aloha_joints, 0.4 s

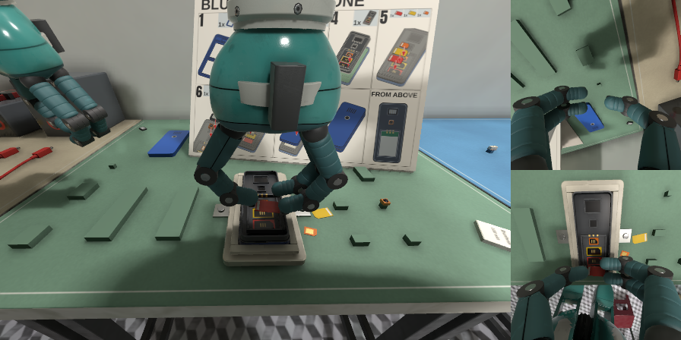R joints 91 25 -74 109 -99 90 -8, 330 54 49, 1 1 -100, 33 -94 -1, 17, tips 0 -19 129, 12 13 129, -12 17 131. L joints 69 99 -66 134 -100 71 138, 361 347 76, 18 7 -98, 14 99 9, 21, tips 0 20 129, 12 -18 131, -12 -18 130. Torso joints 470. Base. Head 17 34. Camera 192 26 188, 79 24 -56, 29 -96 0
[1.204, 1.725, -1.144, 2.345, -1.739, 1.245, 2.414, 0.17, 0.000, 0.020, 0.129, 0.012, -0.018, 0.131, -0.012, -0.018, 0.130, 1.589, 0.433, -1.285, 1.901, -1.728, 1.575, -0.132, 0.13, 0.000, -0.019, 0.129, 0.012, 0.013, 0.129, -0.012, 0.017, 0.131, 0.470, 0.000, 0.000, 0.000, 0.291, 0.599]

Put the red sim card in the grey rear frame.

[1.204, 1.725, -1.144, 2.345, -1.739, 1.244, 2.413, 0.17, 0.000, 0.020, 0.129, 0.012, -0.019, 0.131, -0.012, -0.019, 0.131, 1.586, 0.414, -1.310, 1.876, -1.733, 1.561, -0.274, 0.02, 0.000, -0.016, 0.128, 0.012, 0.013, 0.129, -0.012, 0.013, 0.129, 0.470, 0.000, 0.000, 0.000, 0.290, 0.599]
